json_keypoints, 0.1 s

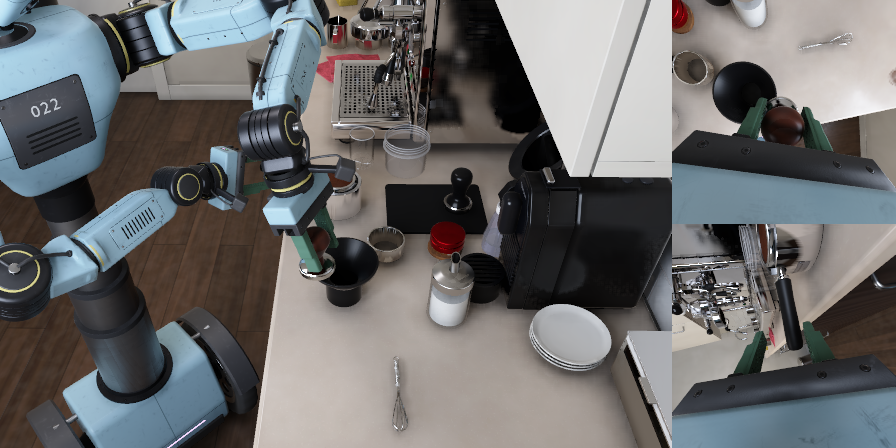R 246 318 995, -5 93 -35, 16 -34 -93, 52. L 560 192 1075, 32 12 -94, 37 -93 1, 48. Camera 1063 -236 1721, -55 50 -67, 68 73 -2
{"right": {"points": [251.5, 206.2, 1037.7, 240.2, 330.6, 1028.4, 251.4, 305.9, 961.8]}, "left": {"points": [521.4, 178.3, 1187.2, 572.7, 160.8, 1075.0, 547.5, 223.5, 1074.0]}}

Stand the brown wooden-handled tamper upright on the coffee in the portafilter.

{"right": {"points": [251.5, 204.8, 1045.6, 240.0, 329.2, 1036.4, 251.2, 304.5, 969.8]}, "left": {"points": [484.5, 218.2, 1187.9, 534.8, 205.9, 1075.8, 513.3, 259.3, 1075.1]}}
